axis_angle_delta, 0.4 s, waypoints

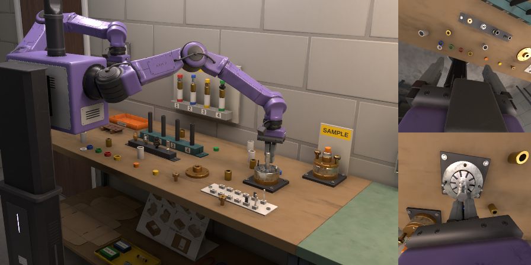R 438 -672 90, 0 0 -100, -16 99 0, 8. L 359 -5 307, 0 0 -100, 0 -100 0, 94. Base. Camera -957 -1215 646, 81 50 -30, 53 -85 2

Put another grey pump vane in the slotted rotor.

right position: -2.6 -0.3 7.3; rotation: -0.01 -0.01 1.00 9.8; gripper: 1.4
left position: 0.0 0.1 0.0; rotation: -0.77 -0.50 0.40 0.1
base: 0.0 0.0 0.0
